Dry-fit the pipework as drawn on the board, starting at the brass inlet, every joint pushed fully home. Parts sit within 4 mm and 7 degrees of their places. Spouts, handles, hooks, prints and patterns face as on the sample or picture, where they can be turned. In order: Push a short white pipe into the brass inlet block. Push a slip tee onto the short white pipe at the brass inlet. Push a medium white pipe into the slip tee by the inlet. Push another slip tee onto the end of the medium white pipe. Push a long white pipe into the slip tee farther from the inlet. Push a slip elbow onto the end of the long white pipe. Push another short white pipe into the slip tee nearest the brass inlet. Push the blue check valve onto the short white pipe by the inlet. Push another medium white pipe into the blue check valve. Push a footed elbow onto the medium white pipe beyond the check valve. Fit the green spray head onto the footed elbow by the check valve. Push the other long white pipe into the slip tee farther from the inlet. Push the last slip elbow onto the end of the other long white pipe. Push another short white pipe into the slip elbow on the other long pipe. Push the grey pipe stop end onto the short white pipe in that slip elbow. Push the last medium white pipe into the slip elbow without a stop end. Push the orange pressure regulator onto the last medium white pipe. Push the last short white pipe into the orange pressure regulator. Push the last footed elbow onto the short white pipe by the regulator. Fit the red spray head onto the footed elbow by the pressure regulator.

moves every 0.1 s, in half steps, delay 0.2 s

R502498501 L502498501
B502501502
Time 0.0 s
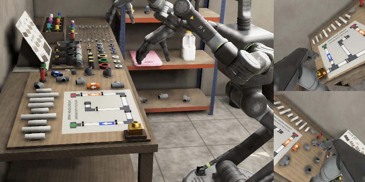C523 R484599701500600500402500479096t515488623i521606624m504606625r487607622l472604602e541596761 L519613596500600500598500520096t515512623i521394624m504394625r487393622l472396602e597607563

B508504508
R502498501 B517509516
B526514525
B534519533
B540523540
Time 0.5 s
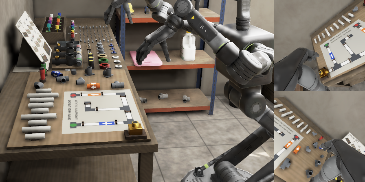C523 R480598694500600500403500476096t515488623i521606624m504606625r487607622l472604602e537596756 L518612590500600500597500523096t515512623i521394624m504394625r487393622l472396602e597607560

B547527546
L503498499 B552529551
B556532555
B559535559
B560536561
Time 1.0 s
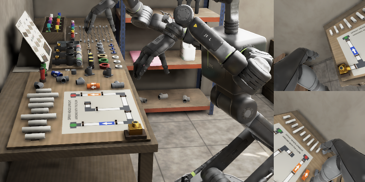C523 R461599650500600500408500461096t515488623i521606624m504606625r487607622l472604602e510596723 L515613553500600500592500539096t515512623i521394624m504394625r487393622l472396602e598607538

B561536562
B560535561
B559535559
B556533556
B553531552
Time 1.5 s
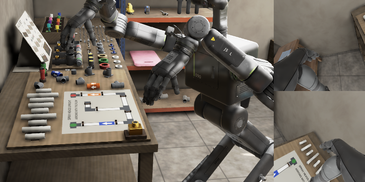C523 R448599585500600501419500442096t515488623i521606624m504606625r487607622l472604602e480596669 L522613503500600500582500558096t515512623i521394624m504394625r487393622l472396602e606607507

B547527547
L502496505 B542523541
B535519534
B527514526
B518510519
